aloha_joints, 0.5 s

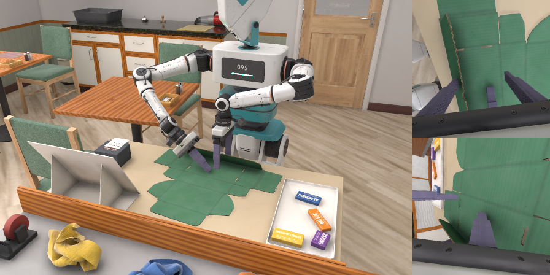R joints 78 47 -112 102 128 -25 21, 425 -44 16, 5 76 -65, -2 -65 -76, 0. L joints 96 14 -107 101 -89 73 -4, 404 15 65, 3 0 -100, 100 0 3, 115. Torso joints 339. Base. Camera 1638 511 845, -81 -38 -45, -42 91 -1
[1.671, 0.251, -1.875, 1.763, -1.557, 1.278, -0.071, 0.90, 1.366, 0.824, -1.962, 1.775, 2.229, -0.438, 0.359, 0.00, 0.339, 0.000, 0.000, 0.000]

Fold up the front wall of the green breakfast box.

[1.595, 0.220, -1.922, 1.649, -1.616, 1.221, -0.130, 0.90, 1.357, 0.800, -1.977, 1.748, 2.222, -0.442, 0.366, 0.00, 0.337, 0.000, 0.000, 0.000]
